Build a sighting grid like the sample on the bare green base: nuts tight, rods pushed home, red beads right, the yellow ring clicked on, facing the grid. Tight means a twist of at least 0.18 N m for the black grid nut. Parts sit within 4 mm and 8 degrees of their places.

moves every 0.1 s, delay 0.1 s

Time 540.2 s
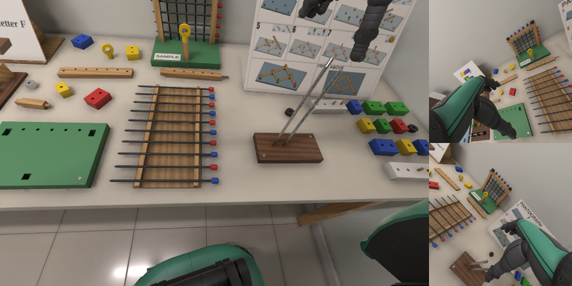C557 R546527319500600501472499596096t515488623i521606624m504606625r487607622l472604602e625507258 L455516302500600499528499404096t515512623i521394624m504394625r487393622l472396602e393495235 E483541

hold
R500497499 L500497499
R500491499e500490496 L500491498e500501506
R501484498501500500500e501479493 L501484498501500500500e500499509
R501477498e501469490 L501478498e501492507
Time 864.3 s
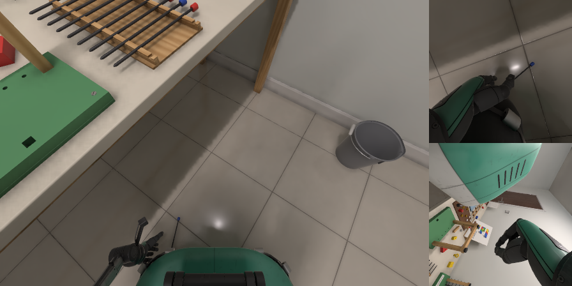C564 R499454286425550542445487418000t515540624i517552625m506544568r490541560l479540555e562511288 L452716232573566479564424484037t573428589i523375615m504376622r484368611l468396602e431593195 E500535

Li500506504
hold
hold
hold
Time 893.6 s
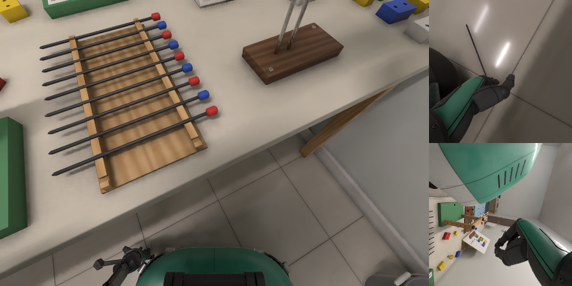C564 R499454286425550542445487418000t514538623i519549625m506544568r490541560l479540555e562511288 L421729243488566574504426567034t573428589i522387621m504371620r484368609l460378586e442597212 E500535

L501496500e506499488
L500495500e506499488
L500495500e506499489
L500494500e505498489
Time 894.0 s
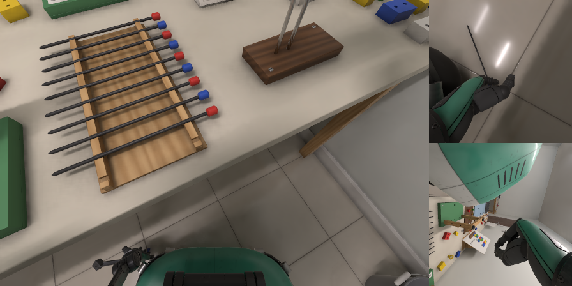C564 R499454286425550542445487418000t514538623i519549625m506544568r490541560l479540555e562511288 L421727243488566574504426567034t573428589i522387621m504371620r484368609l460378586e444597207 E500535

L500494500e504498489
L499495499e502498490
L500497500e501499494
Le500500497
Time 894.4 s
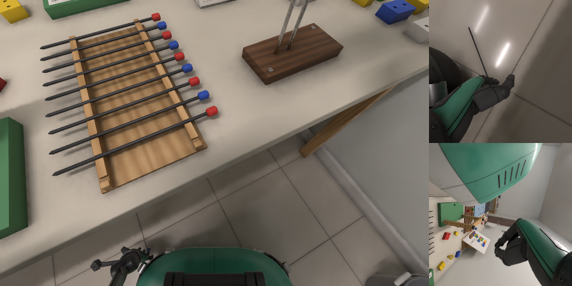C564 R499454286425550542445487417000t514538623i519549625m506544568r490541560l479540555e562511288 L420725243488566574504426567034t573428589i522387621m504371620r484368609l460378586e446596203 E500535

hold
hold
Lm500507503
hold
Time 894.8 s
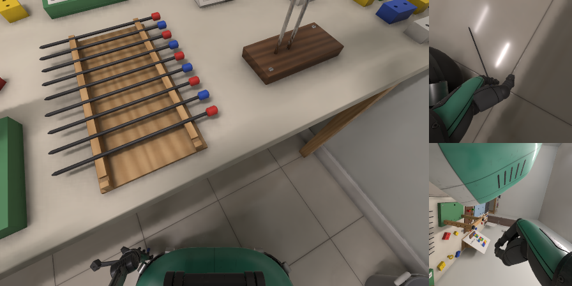C564 R499454286425550542445487418000t514538623i519549625m506544568r490541560l479540555e562511288 L421725243488566574504426567034t573428589i522387621m504371620r484368609l460378586e446596202 E500535

Lm500507503
Lm500506502
Ri500501499
Lm500504501
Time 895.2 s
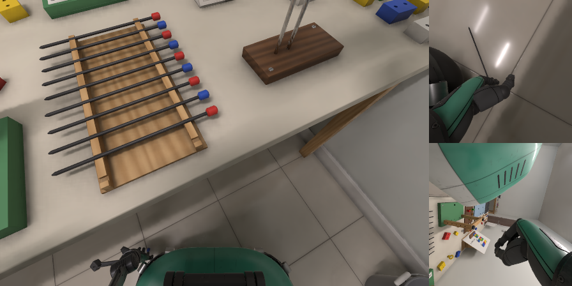C564 R499454286425550542445487418000t514538623i519549625m506544568r490541560l479540555e562511288 L421725243488566574504426567030t573428589i522387621m504381623r484368609l460378586e446596202 E500535

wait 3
Lm500494498r499494495
hold
Lm500494498
Lm500496499r500497497
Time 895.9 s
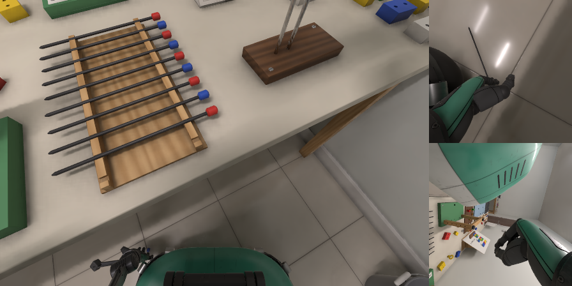C564 R499454286425550542445487418000t514538623i519549625m506544568r490541560l479540555e562511288 L421725243488566574504426567030t573428589i522387621m504379623r483363606l460378586e446596202 E500535

hold
Lr500499499
hold
hold
hold
hold
hold
hold
hold
Ri500502500
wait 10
L499495499
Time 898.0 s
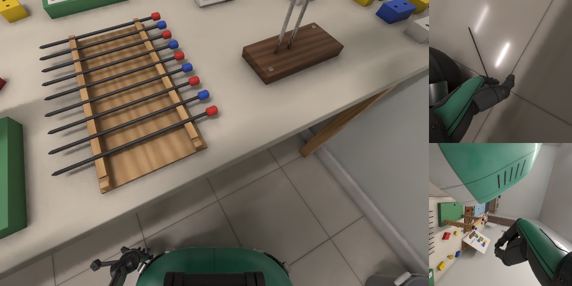C564 R499454286425550542445487418000t514538623i519549625m506544568r490541560l479540555e562511288 L421725243488566574504426567032t573428589i522387621m504375621r483361603l460378586e446596202 E500535

L499490499501500499500
L499487498502500499500
L499486499503500499500
L499486498503500499500
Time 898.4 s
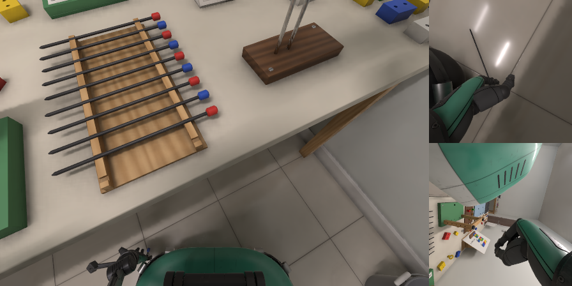C564 R499454286425550542445487417000t514538623i519549625m506544568r490541560l479540555e562511288 L420721243489565575503425566032t573428589i522387621m504375621r483361603l460378586e447595197 E500535

L500488498502500498500e495494482
L500492499e495496489
Le497498496
hold
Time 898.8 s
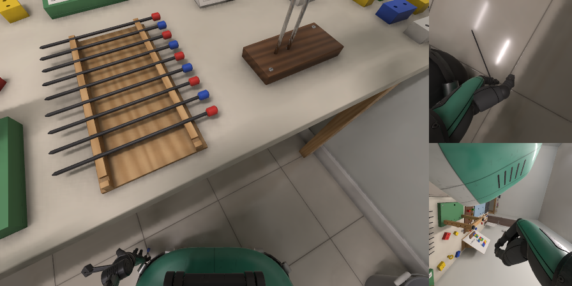C564 R499454286425550542445487417000t514538623i519549625m506544568r490541560l479540555e562511288 L420717242490564576502423564032t573428589i522387621m504375621r483361603l460378586e446593190 E500535

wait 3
L501500501501500500500
L502499503502500500500
L503499507503501499500
L505498511505502499500e499501502
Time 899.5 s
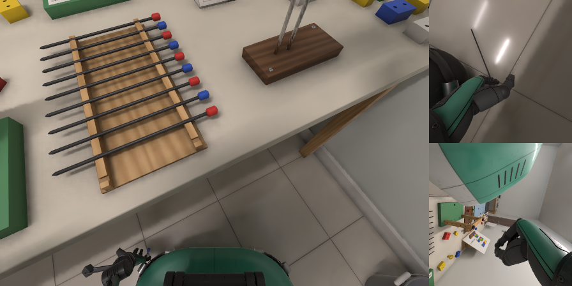C564 R499454286425550542445487418000t514538623i519549625m506544568r490541560l479540555e562511288 L420717243490563577502422563032t573428589i522387621m504375621r483361603l460378586e446593190 E500535

Rt500503499 L506497515506502499500e501501503
L507496517507502499500e501501503
L506494520509502500500e498501504
L505494521510502501500e498501504
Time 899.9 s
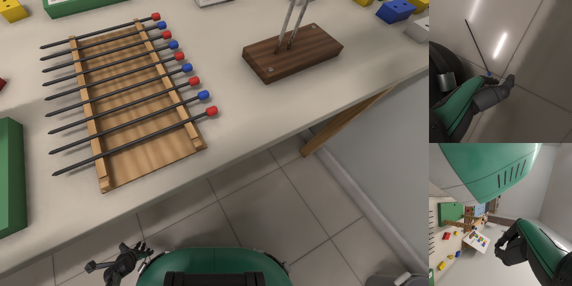C564 R499454286425550542445487418000t514538623i519549625m506544568r490541560l479540555e562511288 L423716249493556582502418557032t573428589i522387621m504375621r483361603l460378586e446593191 E500535

L503493522510502502500e497502505
L500493521509501503500e497502505
L497491520508500505500e497501505
L495492517507499506500e497501506
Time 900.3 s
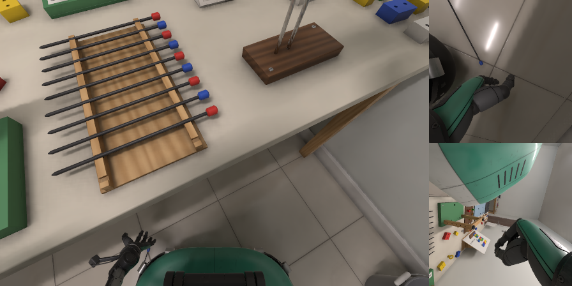C564 R499454286425550542445487418000t514538623i519549625m506544568r490541560l479540555e562511288 L424713258493545589506411545032t573428589i522387621m504375621r483361603l460378586e445594193 E500535

L492493514506497508500e497502506
L490496509503496509500e497502507
L487498505500495510500e498502507
L487500501497495509500e497502507
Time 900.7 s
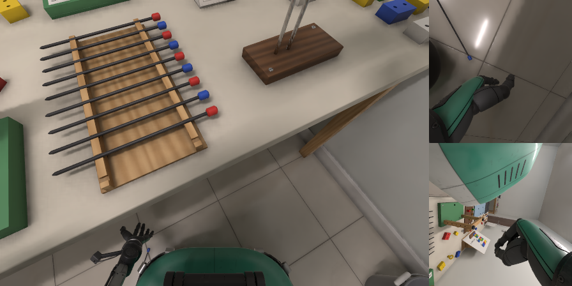C564 R499454286425550542445487418000t514538623i519549625m506544568r490541560l479540555e562511288 L421710264486536592514409538032t573428589i522387621m504375621r483361603l460378586e444595195 E500535

L488503496494494508500e498502507
L490506492492493507500e498502507
L493507489490492504500e499502508
L495509486489491502500e499501507
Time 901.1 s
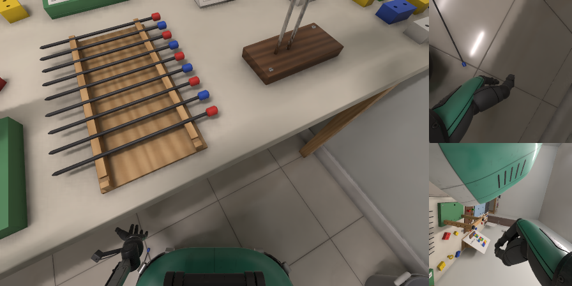C564 R499454286425550542445487418000t514538623i519549625m506544568r490541560l479540555e562511288 L415711262475541588521414546032t573428589i522387621m504375621r483361603l460378586e443595198 E500535

L498509485489490500500e499501507
L501510484489490498500e499502507
L504509486489490496500e499501507
L506509485490490495500e500501507
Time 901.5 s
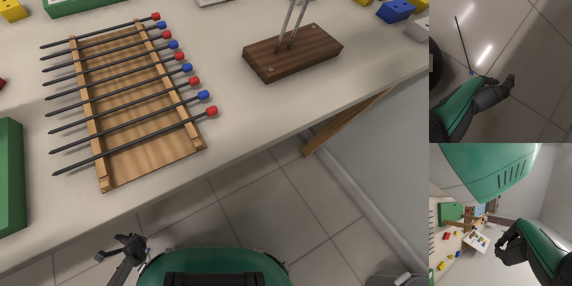C564 R499454286425550542445487418000t514538623i519549625m506544568r490541560l479540555e562511288 L414715256464553576515422561032t573428589i522387621m504375621r483361603l460378586e442596201 E500535

L508508486491491495500e500501506
L509506489492493495500e500501505
L508505491493494496500e500501504
L507504492495495496500e500501503
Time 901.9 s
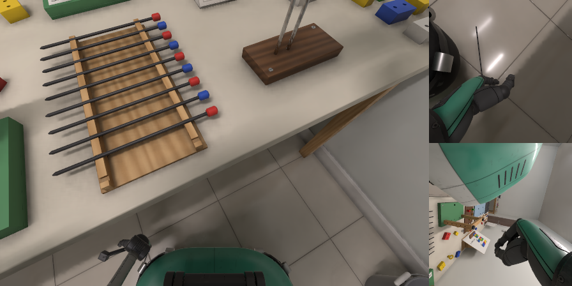C564 R499454286425550542445487417000t514538623i519549625m506544568r490541560l479540555e562511288 L417719250459565564502431572032t573428589i522387621m504375621r483361603l460378586e442596203 E500535

L506503494497497497500e500501502
L503501498498498498500
L501500499
hold
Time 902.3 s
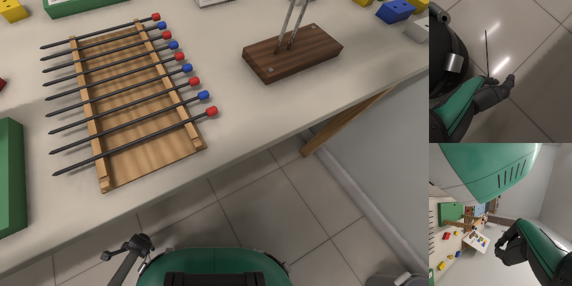C564 R499454286425550542445487418000t514538623i519549625m506544568r490541560l479540555e562511288 L419721247459570558495435576032t573428589i522387621m504375621r483361603l460378586e442597204 E500535

hold
hold
L499501501503501500500
L498502502505501499500
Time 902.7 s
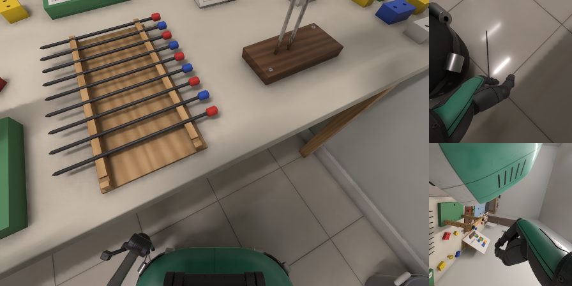C564 R499454286425550542445487418000t514538623i519549625m506544568r490541560l479540555e562511288 L419721247459570558495435576032t573428589i522387621m504375621r483361603l460378586e442597204 E500535

L497503502506500499500
L497503502507500499500
L498502502507500499500
L498502502506500498500
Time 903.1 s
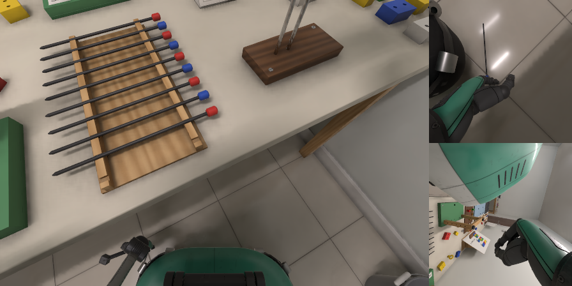C564 R499454286425550542445487418000t514538623i519549625m506544568r490541560l479540555e562511288 L418722248460565564494428569032t573428589i522387621m504375621r483361603l460378586e442597204 E500535

Ri500501500 L498502502506501498500
L497501502507501499500
L498501502507500499500
L499501501506500499500
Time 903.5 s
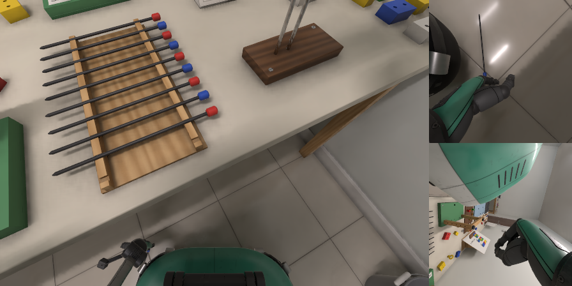C564 R499454286425550542445487418000t514538623i519549625m506544568r490541560l479540555e562511288 L417722250462560570493422562032t573428589i522387621m504375621r483361603l460378586e442597205 E500535

L499500502504500499500
hold
L500500500
hold
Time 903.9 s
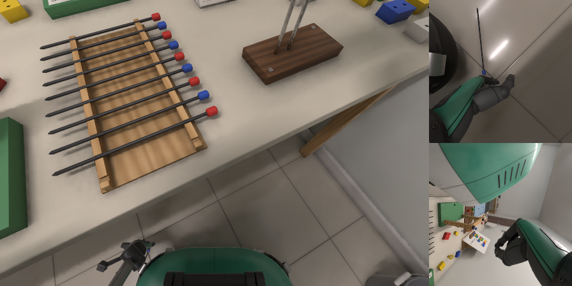C564 R499454286425550542445487418000t514538623i519549625m506544568r490541560l479540555e562511288 L417722250462557573492419559032t573428589i522387621m504375621r483361603l460378586e442597205 E500535

hold
hold
L500501498498500500500
L501502495497500499500
L501503494496501499500
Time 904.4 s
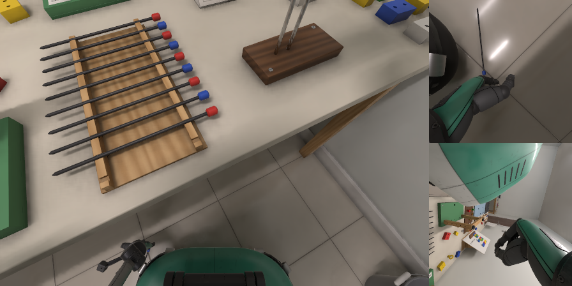C564 R499454286425550542445487417000t514538623i519549625m506544568r490541560l479540555e562511288 L417723250462558572492420559032t573428589i522387621m504375621r483361603l460378586e442597205 E500535

L501503493496501499500
L501503495496500500500
L502503494496500500500
L502503494496500499500
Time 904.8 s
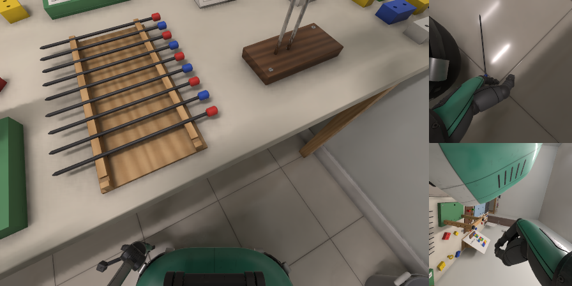C564 R499454286425550542445487418000t514538623i519549625m506544568r490541560l479540555e562511288 L417724247463562569492423564032t573428589i522387621m504375621r483361603l460378586e441597206 E500535

Ri500502500 L501503494496500499500
L501503497
L501503499
L500503500
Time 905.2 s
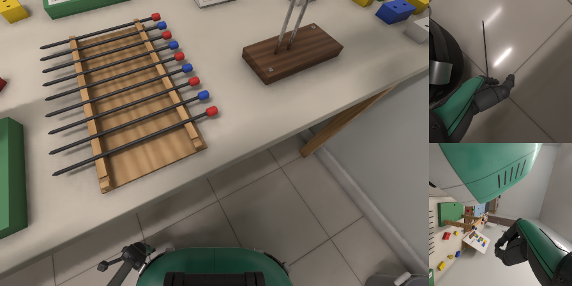C564 R499454286425550542445487418000t514538623i519549625m506544568r490541560l479540555e562511288 L418726245464565566491427567032t573428589i522387621m504375621r483361603l460378586e441597207 E500535

L500503500
L500504500
L500504500
L500503499
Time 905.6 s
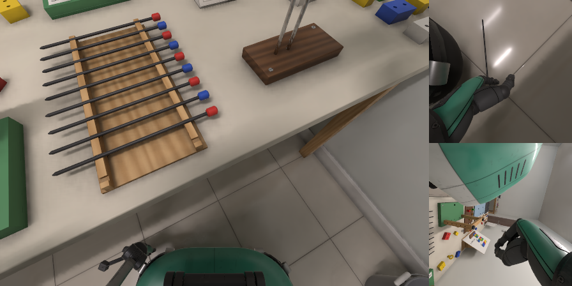C564 R499454286425550542445487418000t514538623i519549625m506544568r490541560l479540555e562511288 L418727245464565566491427567032t573428589i522387621m504375621r483361603l460378586e442597211 E500535

L500502500
L500502500
hold
L500501500
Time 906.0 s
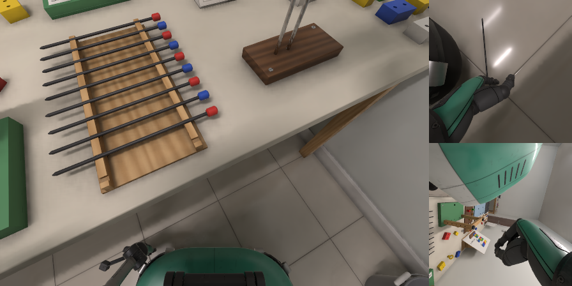C564 R499454286425550542445487418000t514538623i519549625m506544568r490541560l479540555e562511288 L418728245464565566491427567032t573428589i522387621m504375621r483361603l460378586e442597216 E500535

L500501500
L500501500
L500501499499500500500
hold
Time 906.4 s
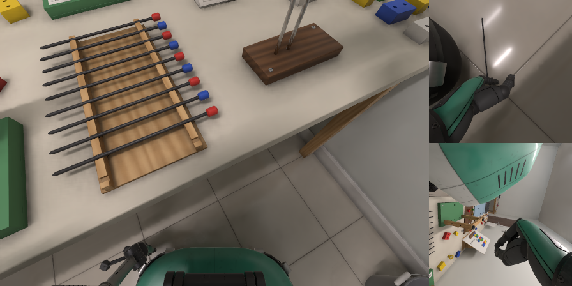C564 R499454286425550542445487418000t514538623i519549625m506544568r490541560l479540555e562511288 L418729245464565566491427567032t573428589i522387621m504375621r483361603l460378586e442597218 E500535

hold
hold
L500500500
hold
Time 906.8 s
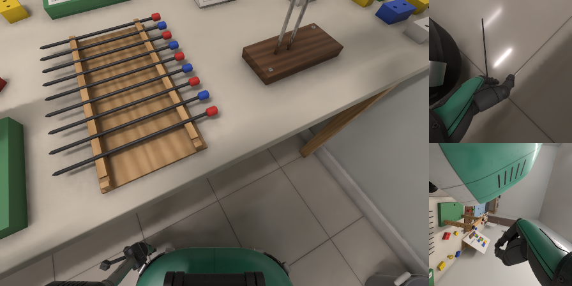C564 R499454286425550542445487418000t514538623i519549625m506544568r490541560l479540555e562511288 L418729245464566566491427568032t573428589i522387621m504375621r483361603l460378586e442597220 E500535

hold
L500500500
hold
hold
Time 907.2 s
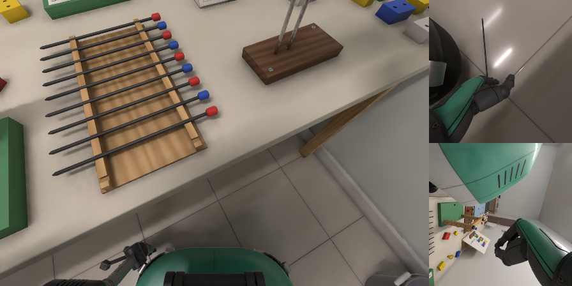C564 R499454286425550542445487418000t514538623i519549625m506544568r490541560l479540555e562511288 L418729245464566566491427568032t573428589i522387621m504375621r483361603l460378586e442597220 E500535

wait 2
Lm500493496
hold
Lm500493496
Lm500494497
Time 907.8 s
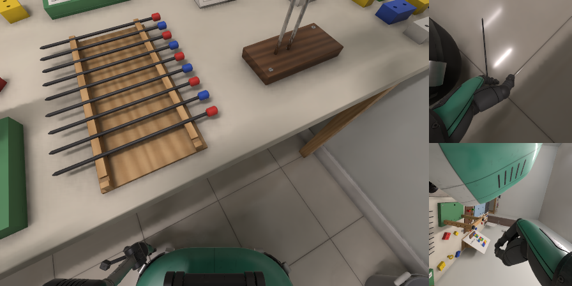C564 R499454286425550542445487418000t514538623i519549625m506544568r490541560l479540555e562511288 L418729245464566566491427568035t573428589i522387621m504369618r483361603l460378586e442597220 E500535

hold
Lm500496498
Lm500497498
Lm500497498
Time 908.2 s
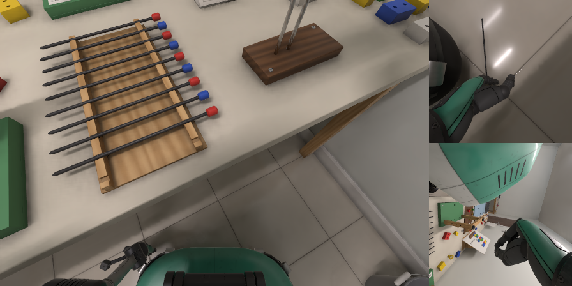C564 R499454286425550542445487418000t514538623i519549625m506544568r490541560l479540555e562511288 L418729245464566566491427568038t573428589i522387621m504364616r483361603l460378586e442597220 E500535

hold
Lm499498499
hold
hold
